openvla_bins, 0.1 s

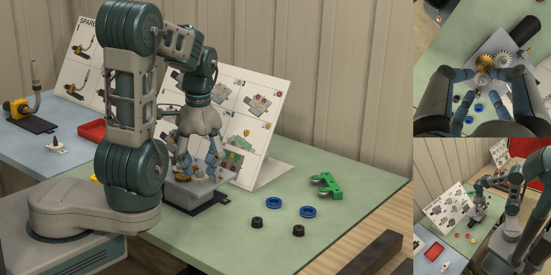R -18 63 1478, 1 90 43, 67 -33 66, 50, tips 0 -35 158, 36 0 158, 0 34 158, -34 0 158. Base. Camera 1631, -1 -91 -42

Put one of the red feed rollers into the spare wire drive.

119 120 131 128 136 131 84 128 128 128 127 128 128 128 128 128 128 128 128 128 128 128
